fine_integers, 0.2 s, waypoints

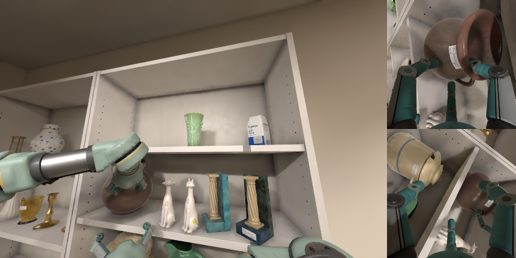R 464 316 -19, 73 67 -12, 8 8 99, 116, tips 0 -66 147, 57 33 147, -57 33 147. L 540 383 130, 71 54 -45, 36 28 89, 60, tips 0 40 148, 32 -19 146, -32 -19 147. Camera 107 25 226, 95 24 21, 25 -97 0
46388,31612,-1869,8034,18497,16414,11570,0,-6559,14667,5710,3290,14668,-5740,3269,14653,53962,38257,13020,10354,21033,12860,6043,0,4050,14767,3202,-1862,14639,-3212,-1857,14659

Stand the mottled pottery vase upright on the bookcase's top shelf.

46343,31564,-1841,8179,18450,16441,11586,0,-6576,14663,5740,3252,14692,-5764,3280,14664,53862,38256,13423,10340,21005,12883,958,0,2011,14136,891,-446,13751,-862,-534,13770
